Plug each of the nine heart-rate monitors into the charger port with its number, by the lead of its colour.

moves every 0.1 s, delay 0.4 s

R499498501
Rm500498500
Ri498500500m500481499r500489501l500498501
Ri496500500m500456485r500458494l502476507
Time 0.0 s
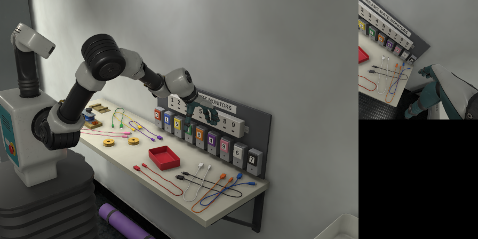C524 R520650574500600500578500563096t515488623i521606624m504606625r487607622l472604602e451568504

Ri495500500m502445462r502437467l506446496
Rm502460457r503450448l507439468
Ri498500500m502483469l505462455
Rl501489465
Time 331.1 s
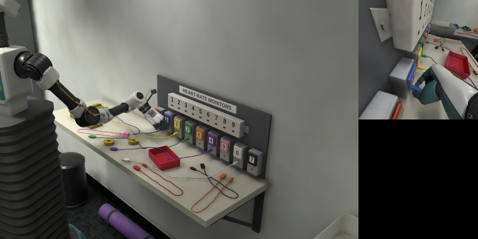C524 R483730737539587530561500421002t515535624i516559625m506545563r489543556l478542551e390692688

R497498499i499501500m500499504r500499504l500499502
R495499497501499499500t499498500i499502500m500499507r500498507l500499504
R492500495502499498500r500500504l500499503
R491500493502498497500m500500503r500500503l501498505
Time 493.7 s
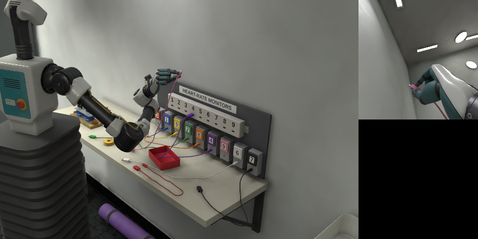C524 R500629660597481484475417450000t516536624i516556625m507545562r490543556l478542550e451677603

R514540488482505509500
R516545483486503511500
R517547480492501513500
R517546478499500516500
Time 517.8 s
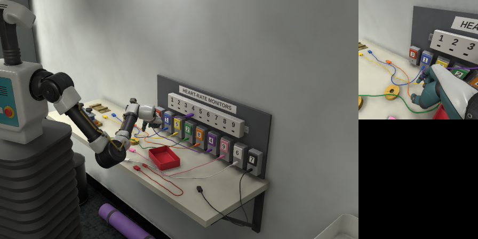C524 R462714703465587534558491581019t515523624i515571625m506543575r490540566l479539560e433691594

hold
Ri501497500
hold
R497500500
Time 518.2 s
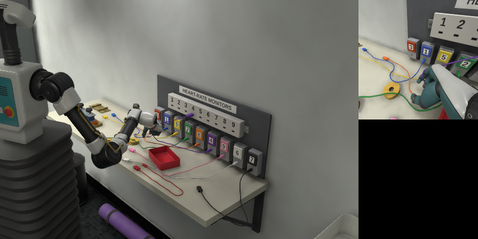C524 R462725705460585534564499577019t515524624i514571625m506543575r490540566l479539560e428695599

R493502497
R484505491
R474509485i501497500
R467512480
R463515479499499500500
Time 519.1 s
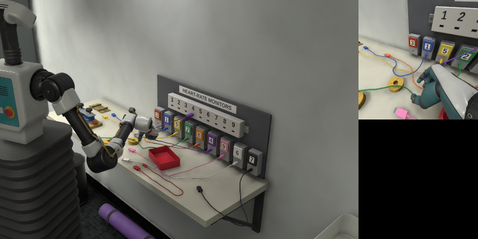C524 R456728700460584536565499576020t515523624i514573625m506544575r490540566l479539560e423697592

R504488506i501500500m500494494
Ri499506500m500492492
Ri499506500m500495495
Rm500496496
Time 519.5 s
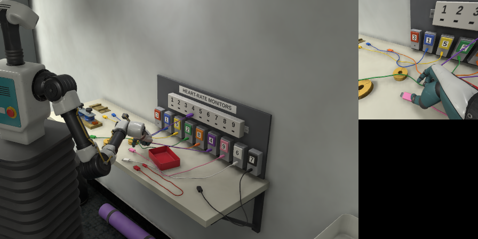C524 R449733694461584537567498575021t515523624i515570626m506549579r490541567l479539560e416699585

R496501500m500495496
R497500500499499500500i499502500m499496496
hold
R498500500r500501501
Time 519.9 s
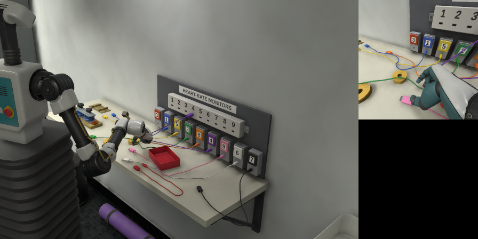C524 R451730695462584538568497574024t515520624i516572626m506545575r490540566l479539560e419698585

R498500500
R499499500
R499498500m500498498
R505493497r500501501
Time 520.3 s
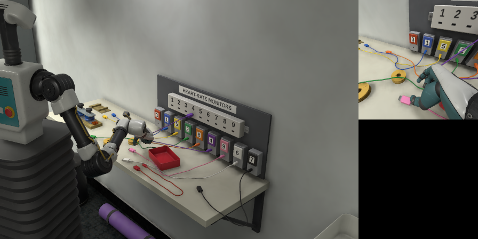C524 R452730695462585537567498574024t515520624i515573626m506543573r490540565l479539560e420698585

R512488493m500498499
R518483490
R520483489i500502499m500500501r500500501
R520482489
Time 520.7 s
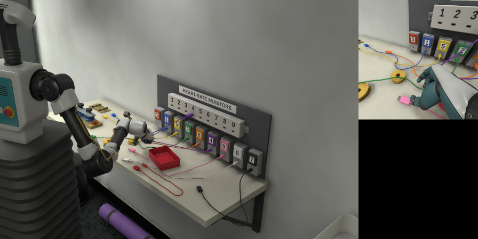C524 R452730695462585537567498574023t515519624i515573626m506542573r490540566l479539560e421697585

R520483489m500501501
R520482490i500502500r500500499
R519482490m500501501
R519482490i500501501
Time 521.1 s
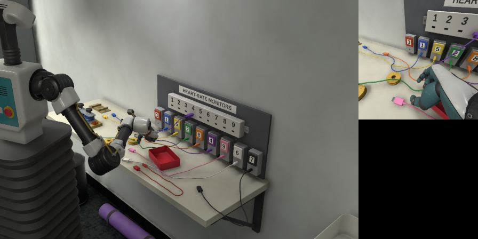C524 R458725691462585537567498574023t515519624i515573625m506541572r490541567l479539560e431689580

R519483490
R518484490
R515486492i499498500m500501501
R509490495
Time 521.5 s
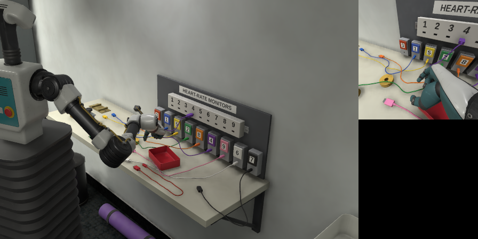C524 R467718687462585537567498574024t515519624i515575625m506543573r490540566l479539560e443675573

R503495499i499497500
hold
Ri500497500m500501502
Ri500497500
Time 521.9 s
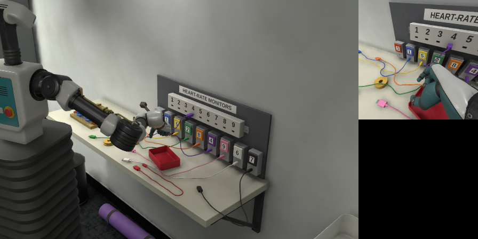C524 R474712682462585537567498574025t515519624i515576626m506543573r490540566l479539560e454656570

Rt500499501i500502500
Rt500486501i500517498m499504512r500499505l500500501
Rt500466497i502532494m498527534r498509529l501500515
Rt500453487i505546485m498564538r497544547l497521540
Rt499461483i505535486m499577520r496580534l490561539
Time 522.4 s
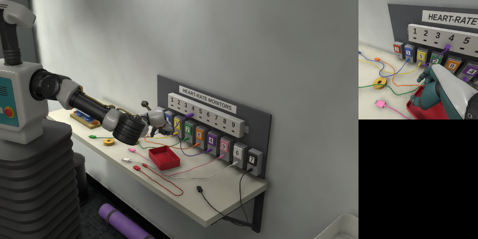C524 R475711682462585537567498574025t515519624i515574626m506544574r490540566l479539560e456652570

Rt500477484i503520489m500557501r498575510l490584505
Ri501510493m501529492r502542494l493563484
Rt501497496m500518491r502515493l499528481
Rm500514492r501509495l501507493
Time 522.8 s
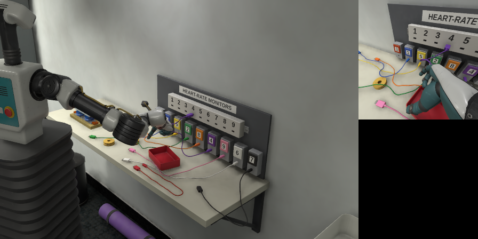C524 R475711682462585537567498574086t515487622i518607620m504569609r488550598l479540580e456652570

Rr500507496l501503497
Ri500499500
Rm500501500
Ri502496505m500497506r498496505l496494507
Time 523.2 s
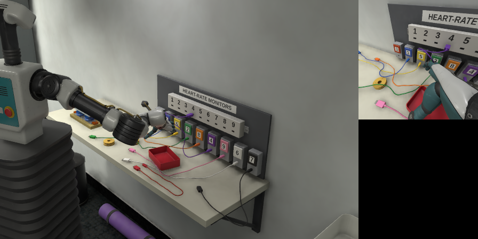C524 R475711682462585537567498574096t515464606i521630607m504629609r488624609l468622587e456652570

Ri502496505l498493508
Ri502489506m500497505r499496505l500493508
Ri501488506m500496505r500496505l502493507
Ri500488506m500496505r500496505l502493506
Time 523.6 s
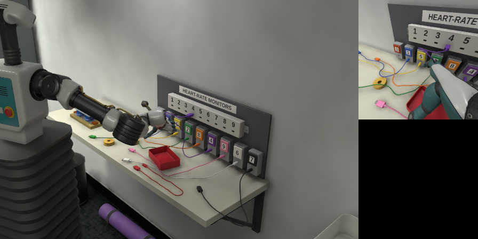C524 R475711682462585537567498574096t515464606i521629607m504638604r488631605l470624584e456652570

Ri499490505m500498504r500494505l502493506
Ri499490504m500501501r501491505
Ri499490504m500503500r501491505
Ri500490503m500504499
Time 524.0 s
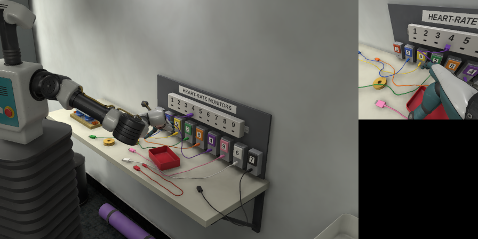C524 R475711682462585537567498574096t515464606i523619614m504633611r486626611l468615594e456652570

Ri500490503m500504499
Ri500490502m500504498
Ri499491502m500504498
Ri499491502m500504499
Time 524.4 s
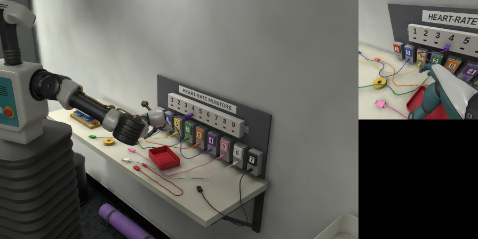C524 R475711682462585537567498574096t515464606i522606620m504631615r487617618l470608600e456652570

R500498499i499492502m500503499
R500495495500501500500i500491501m500503499
R497495495500500500500i500492501m500504498
hold
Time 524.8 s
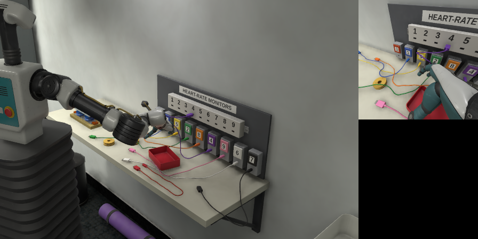C524 R475711682462585537567498574096t515464606i522593623m504635613r487614619l470608600e456652570

Rm500504498
Rm500504498
hold
Rm500504498
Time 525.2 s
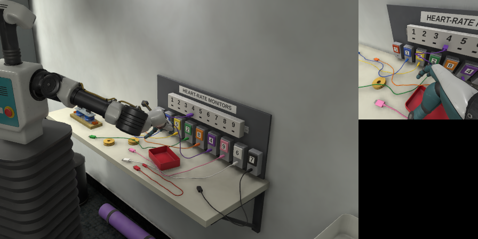C524 R475710681462585537567498574096t515464606i521582625m505639612r487614619l470608600e459642571

Rm500504498
R498498500499499499500m500504497
R496497500497497498500m500504496e507479509
R495497500m500504496e507479509
Rm500503498
hold
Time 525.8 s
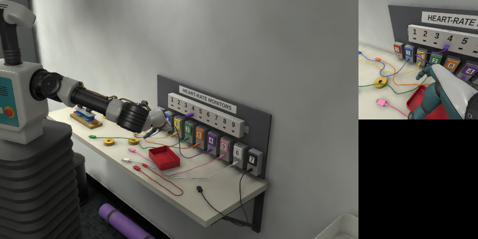C524 R475710681462585537567498574096t515464606i521580626m505646609r487614619l470608600e460641571

Rm500502499
hold
R499499501m500501499
B498500500
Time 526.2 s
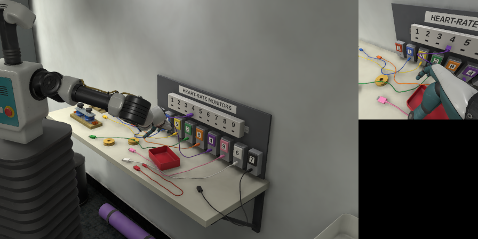C524 R474710680462586534565499576096t515464606i521580626m505650606r487614619l470608600e462635573

B488500500
B472501500
B456502500
B448502500
B451501500
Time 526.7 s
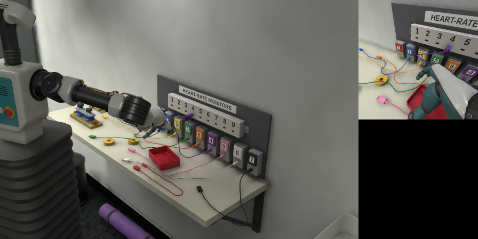C524 R474710680462586534565499576096t515464606i521580626m505650605r487614619l470608600e462635573

B461501500
B478501500
hold
hold
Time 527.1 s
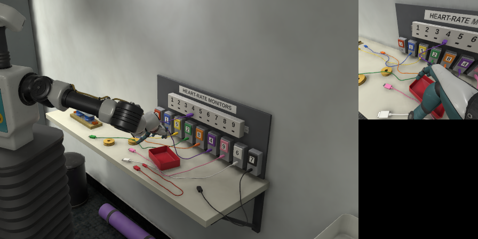C524 R466710664462586534565498576096t515464606i521580626m505650605r487614619l470608600e455636559

hold
hold
hold
hold
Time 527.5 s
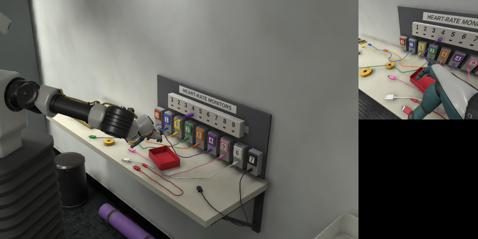C524 R462709654462586535565498576096t515464606i521580626m505650605r487614619l470608600e451635550

hold
hold
hold
Rr500499500
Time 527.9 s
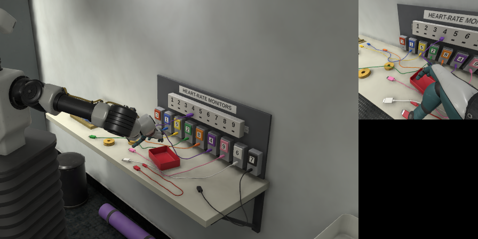C524 R464710658462586534565499576096t515464606i521580626m505650605r487614619l470608600e451635550

Rr500490503l501495503
Rr499486504l499489506
Rr498486504l496488506
Rr496486502l497488505
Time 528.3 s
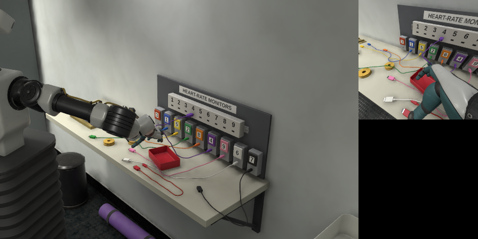C524 R463710657462586534565499576096t515464606i521580626m505650605r487614619l470608600e451635550

Rr497486502l497487504
Rr499486501l498487503
Rr501486500l499487503
Rr502486499l500487502
